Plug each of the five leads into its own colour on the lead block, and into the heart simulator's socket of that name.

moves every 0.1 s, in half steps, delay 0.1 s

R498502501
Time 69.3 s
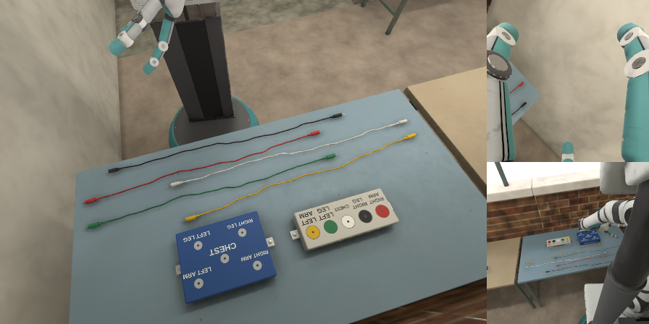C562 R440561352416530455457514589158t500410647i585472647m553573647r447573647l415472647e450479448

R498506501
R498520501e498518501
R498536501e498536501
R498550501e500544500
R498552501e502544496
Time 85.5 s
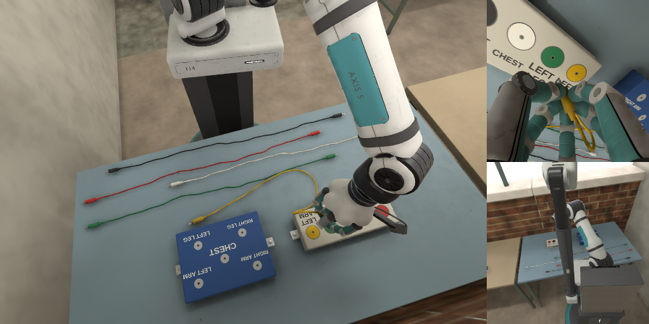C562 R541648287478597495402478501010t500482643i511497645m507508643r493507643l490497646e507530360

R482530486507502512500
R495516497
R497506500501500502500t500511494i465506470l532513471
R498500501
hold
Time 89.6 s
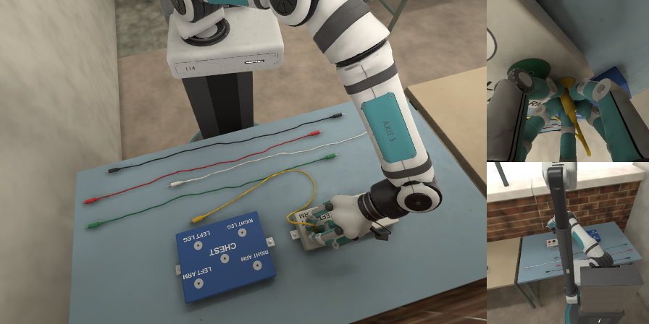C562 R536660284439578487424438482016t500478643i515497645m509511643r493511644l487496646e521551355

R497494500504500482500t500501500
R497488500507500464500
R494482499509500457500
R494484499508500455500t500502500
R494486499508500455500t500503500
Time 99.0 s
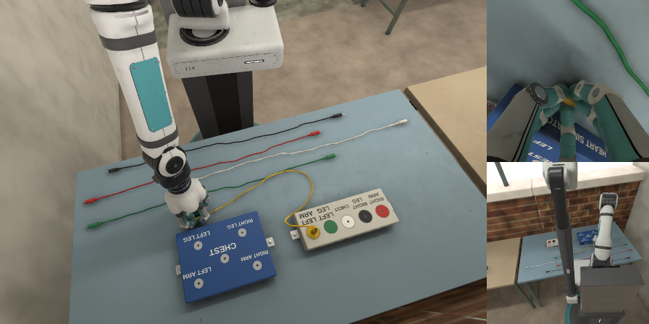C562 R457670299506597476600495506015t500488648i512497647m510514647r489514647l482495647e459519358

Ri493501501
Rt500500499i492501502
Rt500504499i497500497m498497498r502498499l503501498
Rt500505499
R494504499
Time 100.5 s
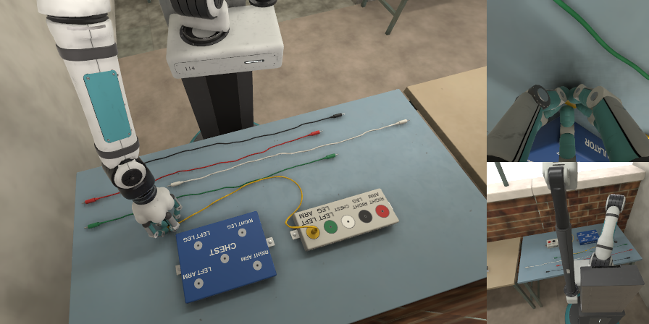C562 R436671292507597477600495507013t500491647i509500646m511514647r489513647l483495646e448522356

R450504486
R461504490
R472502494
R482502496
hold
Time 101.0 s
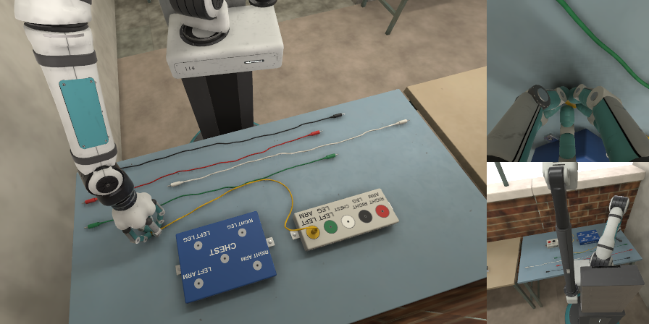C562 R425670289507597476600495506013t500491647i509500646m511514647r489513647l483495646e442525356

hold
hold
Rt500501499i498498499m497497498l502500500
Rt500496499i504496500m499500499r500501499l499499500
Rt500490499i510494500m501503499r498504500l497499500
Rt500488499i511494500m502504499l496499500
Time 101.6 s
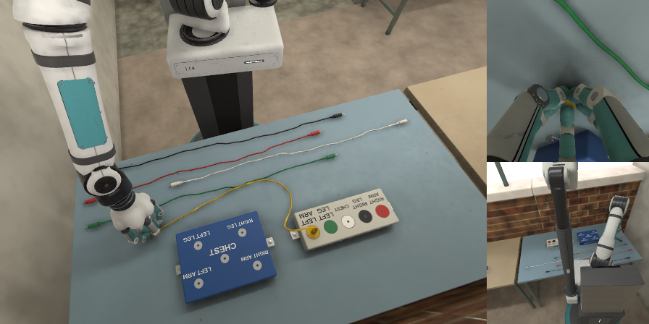C562 R424670289506597476600495506014t500490647i510499646m511514647r489513646l483495646e442525356

Rt500492500r498504500l496499500
Rl497499501
hold
hold
R498498501t500496500i504499500m502503500r498503500l497499500
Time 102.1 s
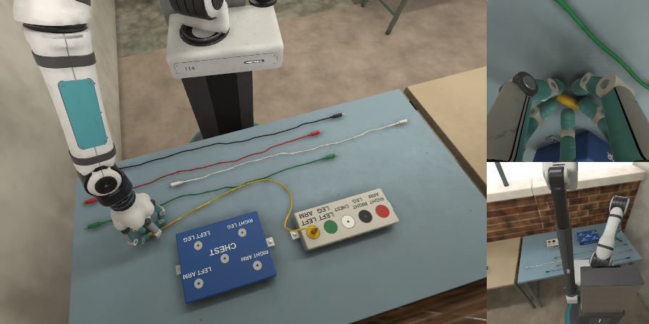C562 R424671289506597476600495506027t500478646i521493646m513518646r487518646l479493647e442525356

R498490501
R501480502
R501472502m501501501r499501501
R501474502
R500488503
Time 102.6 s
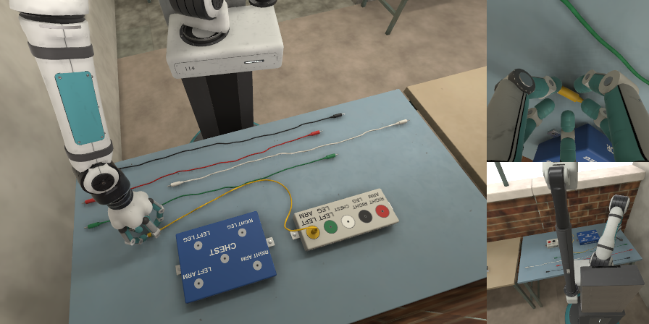C562 R424668289506597476600495506034t500475646i524492646m514520646r485520646l476492647e443523358

hold
hold
R500500500
hold
R498490501498500501500
R498474504495500504500
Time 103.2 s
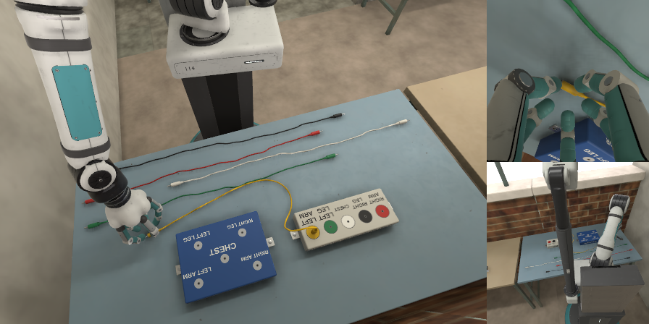C562 R424665289506597476600495506035t500475646i524492646m515521647r485521647l476492647e443522359

R494454512491500507500
R487436523489500511500
R476430534491500515500
R464432548492498516500
R453444563495496517500
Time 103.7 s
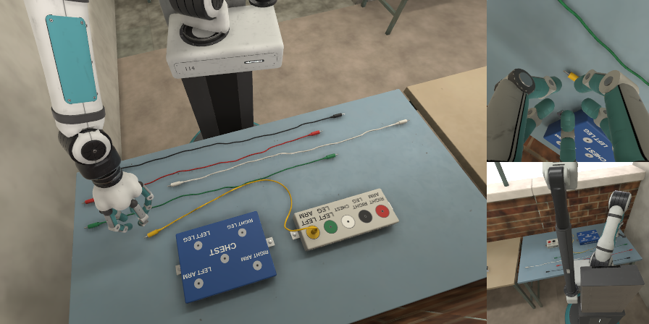C562 R420649295497595469600505507035t500475646i524492646m515521647r485521647l476492647e447512370

R445458572500496516500
R441474574506494513500
R439488578510494513500
R439502578513494510500
R439514578515494506500
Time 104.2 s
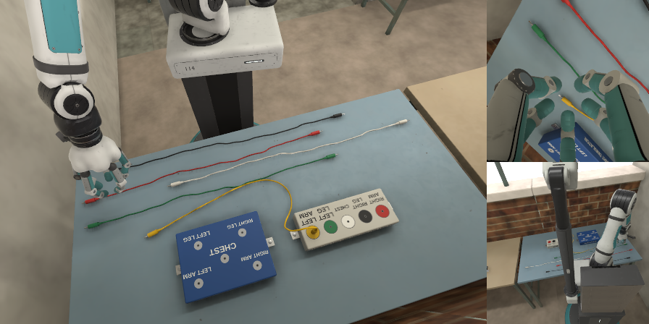C562 R405641314487595471598518512035t500475646i524492646m515521647r485521647l476492647e448503386

R440528575517494502500
R442542571520494500500
R447556562520494497500
R455570553522496493500
R467576542521496491500
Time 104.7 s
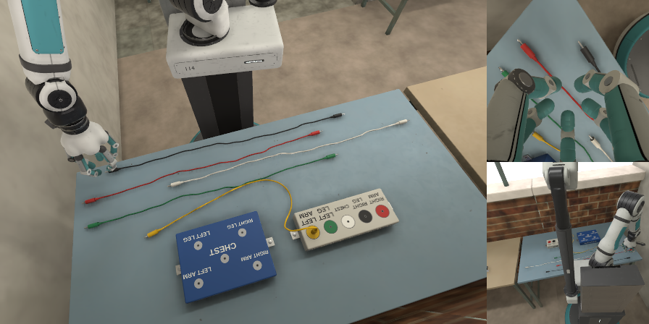C562 R390651333489598486597514521035t500475646i524492646m515521647r485521647l476492647e439506386

R477576529518498491500
R487566516512500493500
R495550507509500495500
R500532503
R500514500502500499500
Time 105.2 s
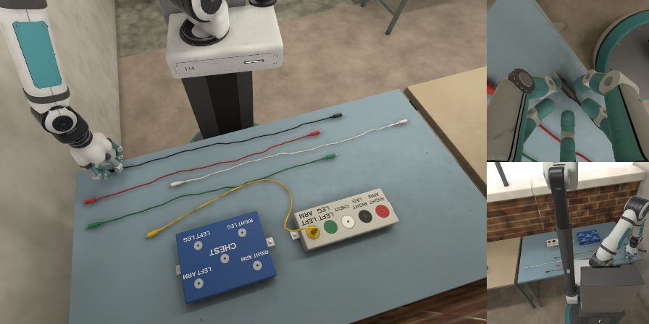C562 R385667339496600499597504523035t500475646i524492646m515521647r485521647l476492647e425517376

hold
hold
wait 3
R503502500
hold
hold
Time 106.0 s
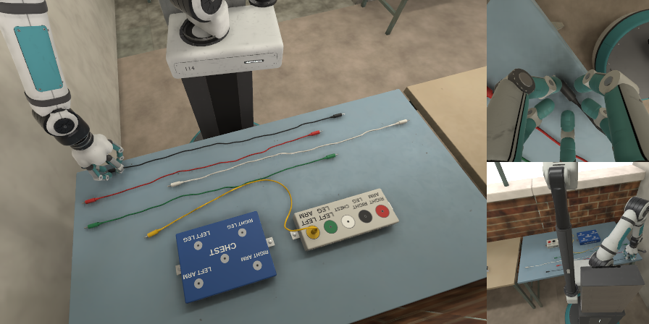C562 R386668339496600499597504523035t500475646i524492646m515521647r485521647l476492647e424518375

R500502500
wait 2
R500510500500498500500
R497518500500496500500
R497518500
R498514501
R501510502
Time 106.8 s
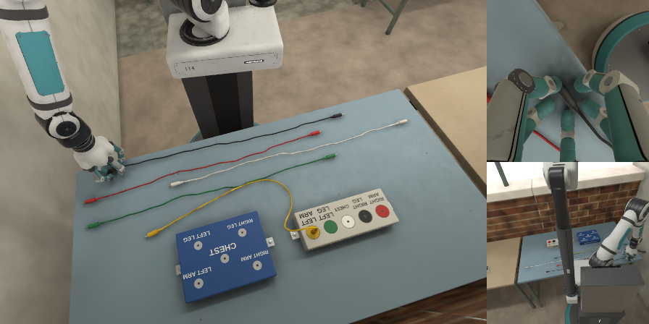C562 R385671338497600499597504525035t500475646i524492646m515521647r485521647l476492647e423520374

R501508502
hold
Rt500500501m500501500
hold
hold
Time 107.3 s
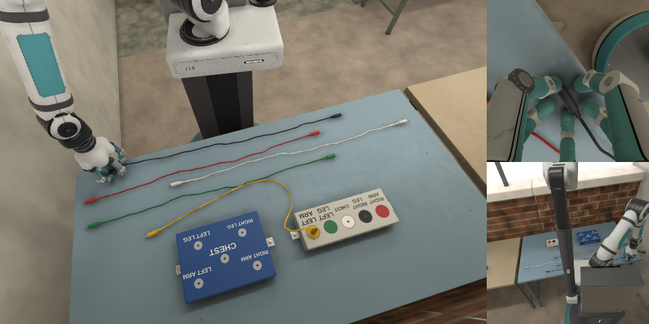C562 R385672338497600499597504525034t500475647i524492646m515520646r485520647l476492647e423521374

Rt500502500i499500500m499499500r502499500l502500500
Rt500505500i496501500m497497500r503496500l505501500
Rt500501500m497496500r503496500
Ri496501500m497496500r503496500l505502500
Ri496501500m497496500r503496500l505502500
Rt500499500i496501500m497496500r501498500l505502500
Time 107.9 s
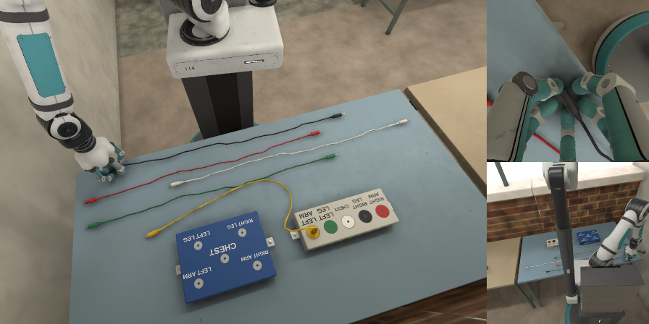C562 R385672338496600499597504525027t500477647i521493646m512517646r488517647l480493647e423521374

R500506500i496502500m500501500r500501500l505502500
Ri495502500m501501500l506502500
Ri495502500l506502500
Ri495501500l506502499
Ri495502500l501500499
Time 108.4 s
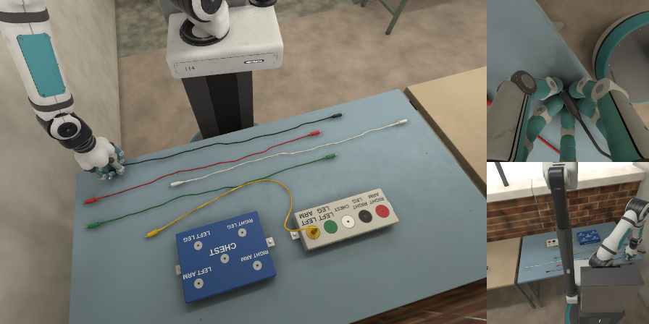C562 R385672338496600499597504525027t500476647i515495647m512516647r488516647l488496647e423521374

Rt500501499i498500498m499498499r501498499l503501498
Ri499500498
R501496502
R501484502t500501500
R501486502
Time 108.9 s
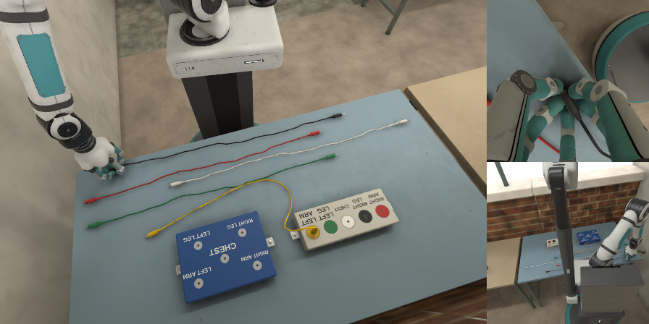C562 R385672338496600499597504525026t500477646i514496646m512516646r488516646l488497647e423520374

hold
hold
R500500500
Rt500502499i495501498m497497498r502497498l505501497
R502494499498500501500t500510496i485505492m491488493r509489493l516505491
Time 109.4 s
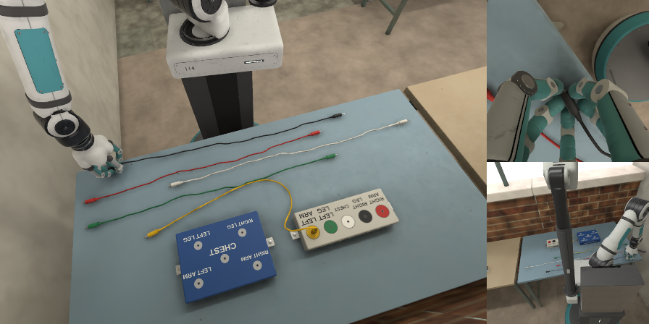C562 R385669338496600499597504525025t500478646i515496646m512515646r488515646l489497647e424519375

R504486499497500502500t500518490i474508482m484479484r515480484l526508480
R506478498495500504500t500521487i468510474m481475477r518476478l533510472
R510470497495498504500m482478478r517478480l532508472
R529454488494496505500i468508474m482479480r516480482l532508473
R549440479491496507500l531508474
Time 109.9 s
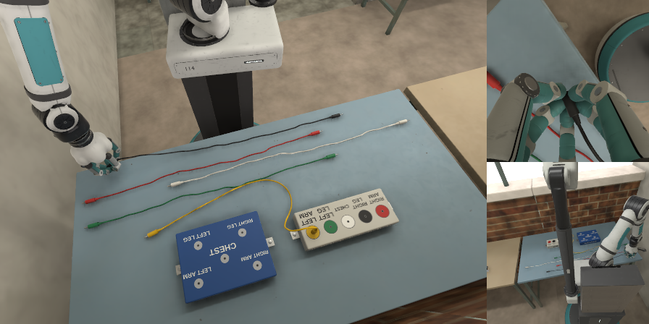C562 R386664338494600496596507525013t500483644i513498645m510510643r492510643l491498645e427515378

R571440467489494506500t500515490i468507474r516482483l531509474
R585448459490492503500
R592458453490490500500
R595466453490490497500
R597474452493490495500
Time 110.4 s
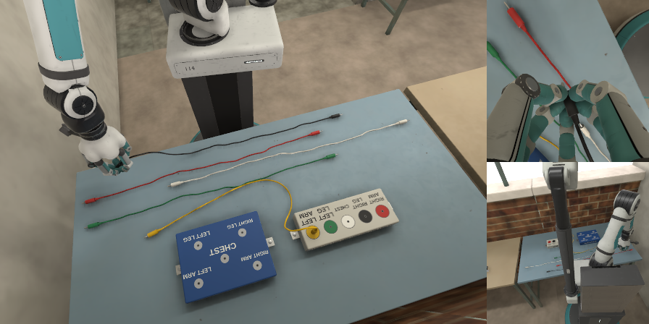C562 R405649328490599486594514530011t500485643i513498645m509510643r492509642l491497645e444505384

R598480450493490495500t500514491i467506473m482480481r516483483l531509473
R600484449495490494500
R600488449495490491500
R599492448497488490500
R599494448497488490500
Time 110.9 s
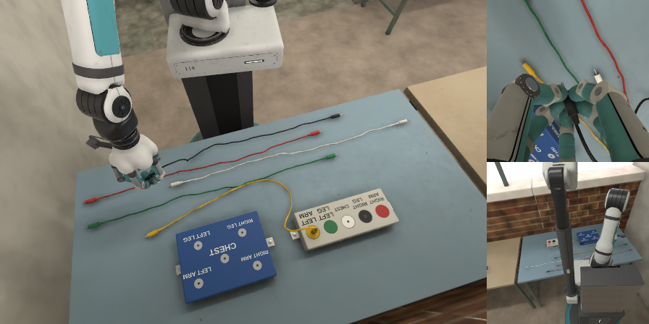C562 R432644315495598481592512538011t500485643i513498645m509510643r492509642l491497645e456502385

R600498449500490490500
R600502449501490489500
R599504448503488488500i467505473m482481482r517484484
R599508448507488487500
R598512446512488486500
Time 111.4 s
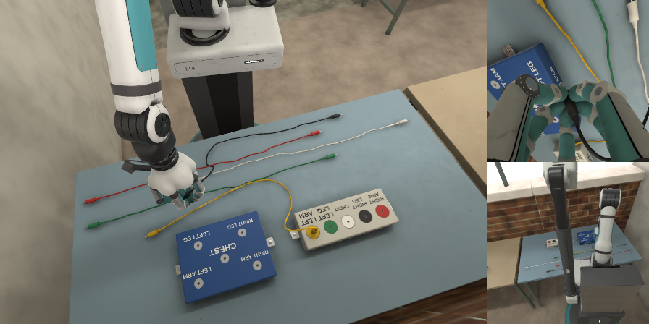C562 R459643301506598481588504547011t500485643i513497645m509510643r492509642l491497645e463504378

R598518446516488485500t500514492i466505472l532509472
R593524447520488484500
R585530453526488482500
R564532465529490485500
R540532476527494489500
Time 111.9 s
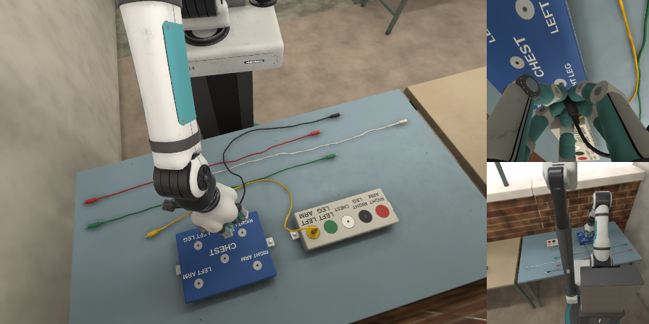C562 R485647288520598500582484555011t500485643i513497645m509510643r492509643l491497645e469516361

R519526488521496491500
R506520495513498494500
R500510500506500498500
R498504501502500499500i465504471r518485484
hold
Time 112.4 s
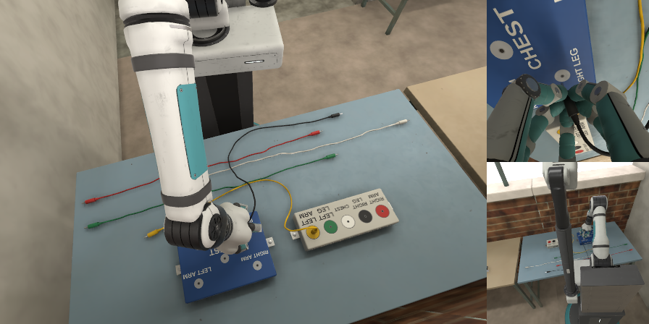C562 R491653284525595517578469554011t500485643i513497645m509510643r492509643l491497645e471526350

R498502501
hold
Rt500513492m481482482r517485485l533509471
hold
hold
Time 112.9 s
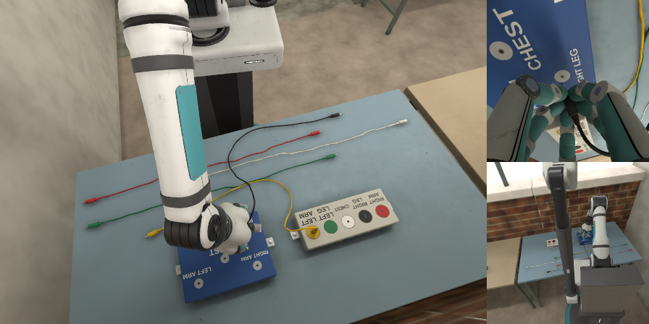C562 R491653284526595517578469554011t500485643i513497645m509510643r492509643l491497645e471527350

Rt500508495i470501477m485488488r514491490l527507478
Rt500502499i477499485m489494495r510498497l521505486
Rt500499500i482499489m491498497r507502499l517504489
Rt500497502i486499493m493501499r504502500l514502492
Rt500497502i490499495m495502499r503502500l511501494
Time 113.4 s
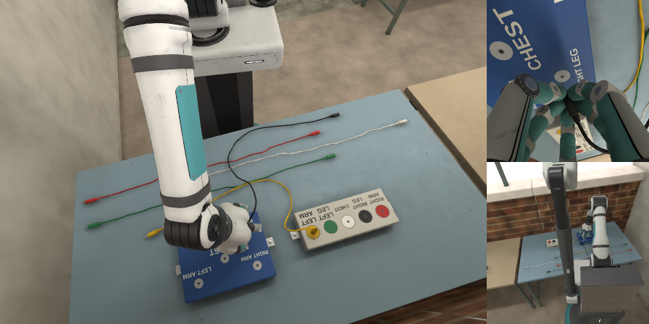C562 R491653284526595517578469554014t500483643i513496646m509512645r492512644l490497646e471527350

Rt500497502i492499496m498501500r499501500l508501495
Rt500497501i494499497m501501500r498501501l507501496
Ri495499498m502501501r497501501l506501497
Ri496499498r498500500l505500497
Rt500502499i495501497m499497498r500498498l506501497
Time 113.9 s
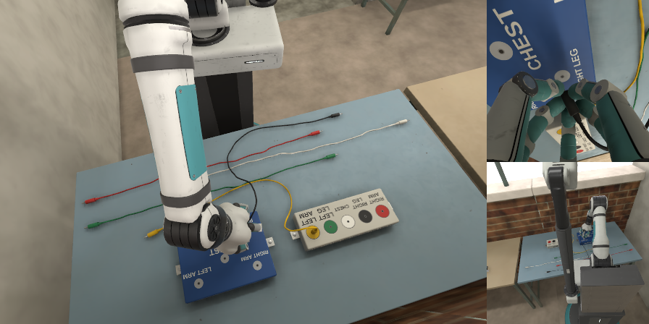C562 R491653284526595517578469554021t500479645i514496646m510515646r491514645l489498646e471527350

Rt500509496i484505491m492488492r507489493l516504490
Rt500517490i474508481m485479483r514481485l527508480
Rt500520487i468510474m483476478r516478480l533509472
Rt500516490m484479481r515480482
Ri468509473r514481483
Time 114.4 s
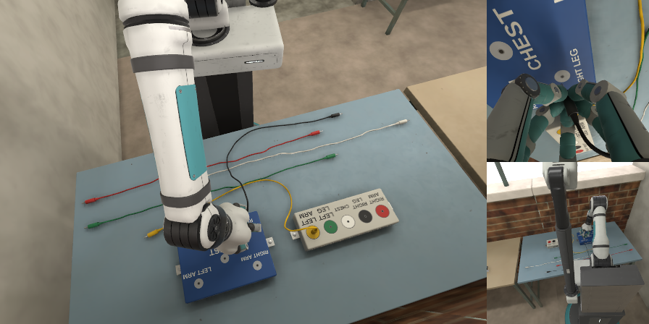C562 R491653284526595517578469554009t500485642i513497645m508510643r494509642l491498645e471527350

Rt500516490i469509475m484479481r514481482l532509473
hold
hold
hold
hold
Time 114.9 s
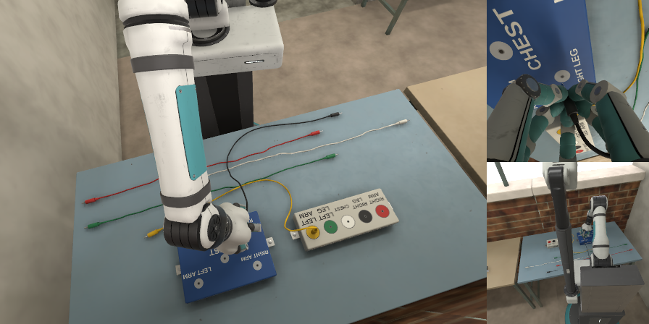C562 R491653284526595517578469554009t500486643i513497645m508510643r494508642l491498646e471527350

hold
hold
R497504500507500489500
R496508498514500479500
R495512497517500474500
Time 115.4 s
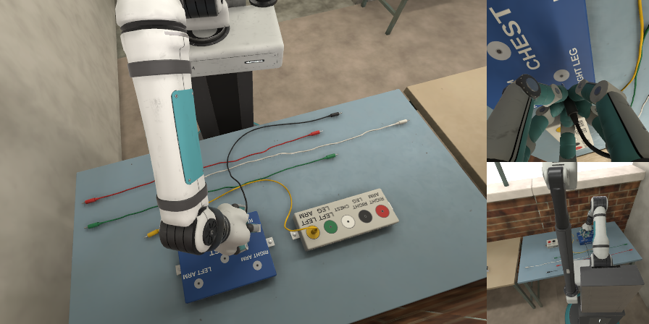C562 R491654284530593521576463553009t500486643i513497645m508510643r494508642l491498646e470528349

R495512497516500475500
R496514498510500484500
R498516501
R500516503
R500516503
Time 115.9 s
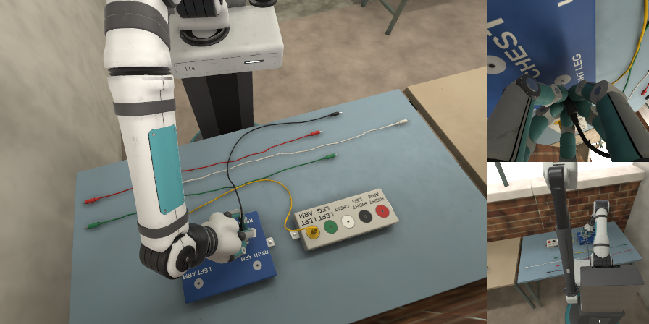C562 R491657284543585529570448549009t500486643i513497645m508510643r494508642l491498646e465537342

R498514501
R498514501
hold
hold
hold
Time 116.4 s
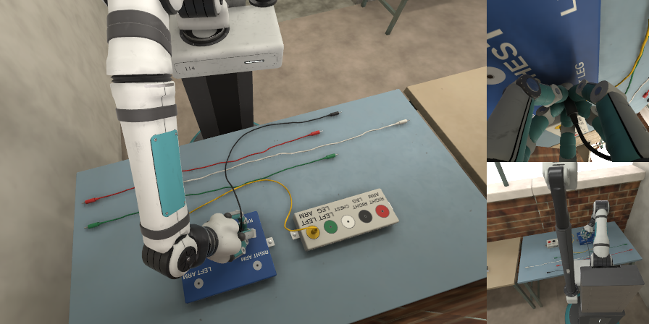C562 R491659284543585529570448549008t500486642i513497645m507510643r494509642l491498645e465538341

R501504502
hold
Rt500515490l531509474
Rt500510494i477506483m489485487r510487489l522506482
Rt500500501i494500495m498498498r501499499l503500495
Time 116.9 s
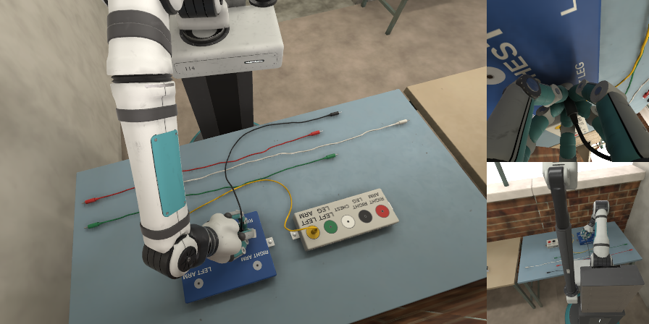C562 R491659284543585529570448549009t500486642i513497645m507510643r494509642l491498645e465538341

Rt500492504i507496501m505507503r494508504l489496501
Rt500491504i509496502m506508504r493510505l487495502
Rt500491503i510495502m507509504r493510504l487495502
R500502503498500501500t500491504i505498501m503504502r497505502l494498501
R500494503490500516500t500491504i501499500r500501500l499500500
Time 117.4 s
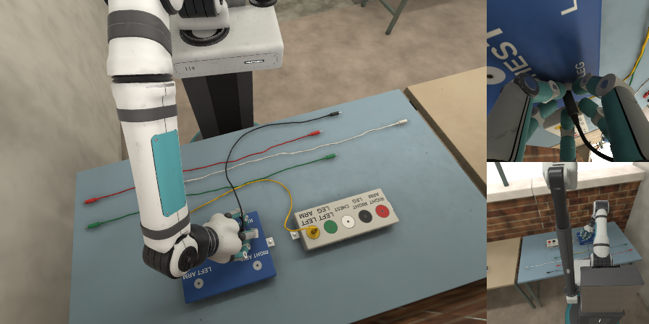C562 R491659284543585529570448549024t500482644i521494646m513517646r487517646l479493646e465538341

R501486504478500533500t500490504
R505480506474500541500t500491504l501500500
R503480508472500542500t500501501i499501500m499498500r501499500l501500500
R502480506472500542500t500506498i497501499m497496498r502497499l503501499
R502480506474500538500t500515493i486505493m491487492r509488493l514505493
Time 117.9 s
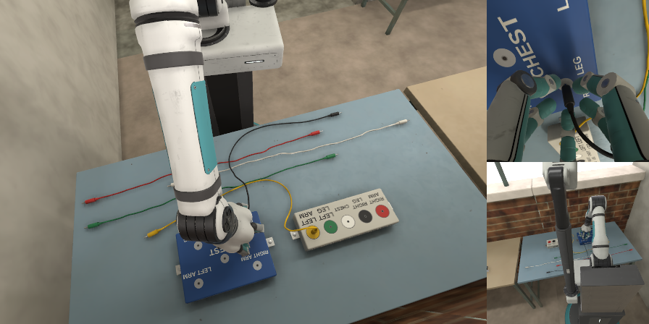C562 R490656284514599510581483556031t500474649i521493646m513518647r487518646l478493646e473526351

R502488503483500524500t500506498i498501500m498498500r501498500l502501500
Rt500503501i499500502m499500502r501499502l501500502
Rt500500503i502499504m501502504r499501504l498499504
Rt500503501i498501501m499498501r501498501l502500501
Rt500505500i495502500m498496500r503496500l505501500
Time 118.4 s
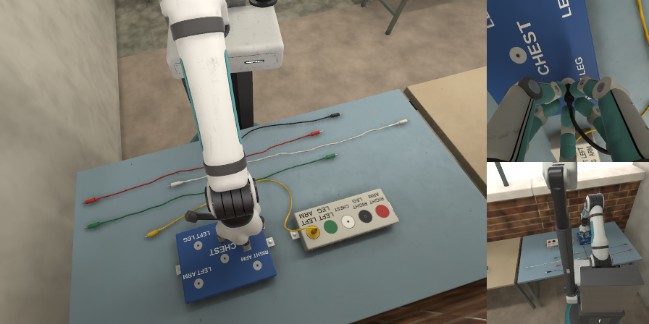C562 R490653284500600500582500557017t500483647i517494647m509513647r490514647l483495647e478520356

Rt500506500i495502500m497496500r503495500l505502500
Rt500505500i495502500m497496500r503496500l505502500
Rt500506500i494502500m498498500r503495500l505502500
Rt500501499i494502499m500500499r500500499l506502499
Ri496501500l508502501
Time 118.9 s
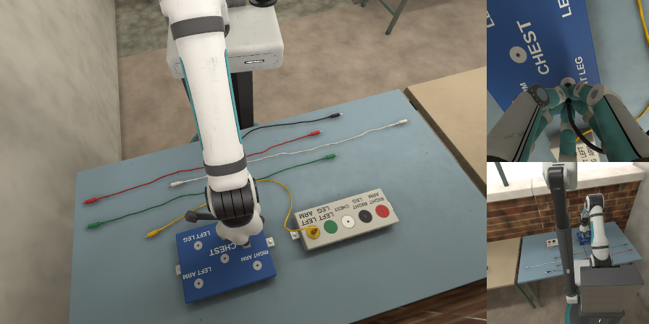C562 R490653284500600500582500557007t500489648i512496648m507510647r493510648l488496648e478520356

Rt500508496i490503494m494492495r507491494l513504496
Rt500509496i489503493m494491495r508490494l510503492
R500508503
R500514503t500506497r506491495l509503492
R500520503t500507496i489503493m494492494r507491494l510503493
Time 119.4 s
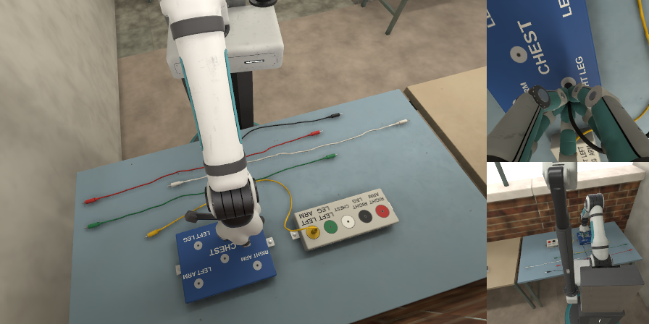C562 R490653284500600500582500557003t500492646i509497647m507508646r494508647l491498647e478520356

R500526503t500508496i488504493m493491494r508489493l512503493
R498530504t500506497i492503495m495494496r506492495l509502495
R498536504
hold
hold
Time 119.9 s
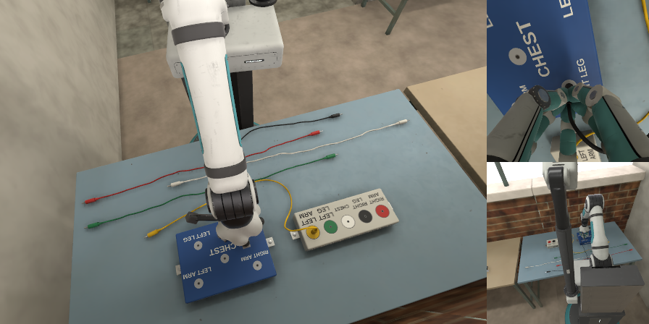C562 R490655284500600499582501557002t500492646i509497646m507508646r494508646l491498647e478521355

hold
hold
R500514503
R501502502t500506497
R500500500t500500498i497501497m498498498r502497497l503500497
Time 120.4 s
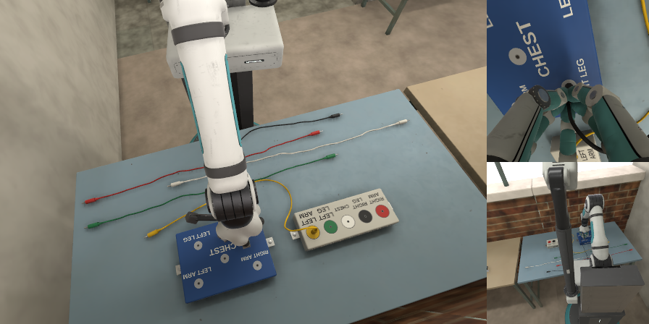C562 R490655284500600500582500557003t500492647i509497646m507508646r494508647l490498647e478521355

R500498500t500490500i507498499m504506500r496506499l493497499
R500490500t500483501i514496500m508512501r491512500l487494500
R500480500t500485501i515495501m508513501l487495501
R496470501m506509501l491497501
R489462499
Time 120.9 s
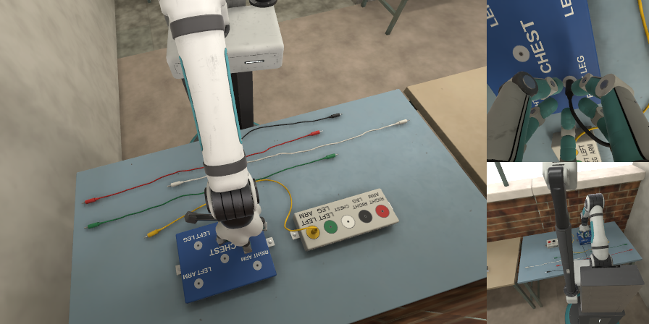C562 R490652284500600500582500557030t500476647i522493646m514519647r487518646l478493647e478520357

R479464496i501500500m501501500
R475472494r499501500
R482484496
R493496501
hold
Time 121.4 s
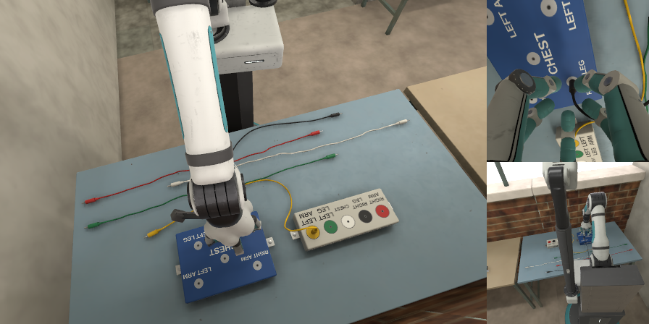C562 R486644282500600500582500557035t500474647i524492647m515521647r485521647l476492647e475517360

hold
hold
hold
hold
hold
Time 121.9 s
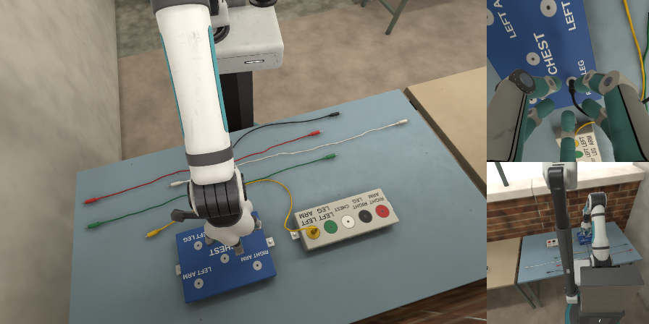C562 R486644283500600500582500557035t500474647i524492647m515521647r485521647l476492647e475517360

hold
hold
R492496503493500498500
R484490505486500498500
R463482508476504499500
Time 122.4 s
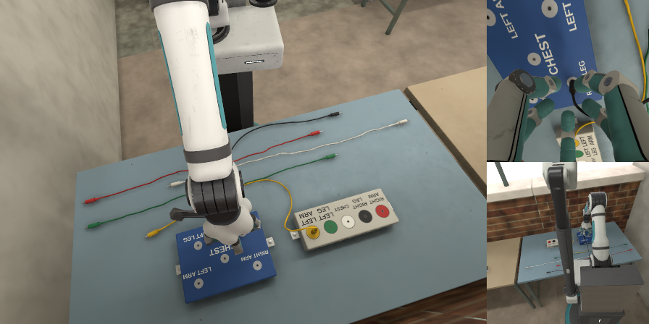C562 R485643283501600497582501557035t500474647i524492647m515521647r485521647l476492647e475516361

R437482511472506499500
R412484514474508500500
R397490515478510502500
R392496514482510504500
R392500514487510506500
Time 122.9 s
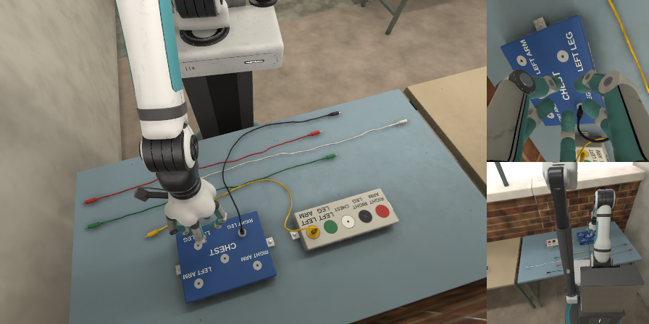C562 R468640285500597477585512551035t500474647i524492647m515521647r485521647l476492647e467508372

R390504513491510507500
R390504513493510508500
R392508514497512505500
R392512514499512506500
R392516511501510507500
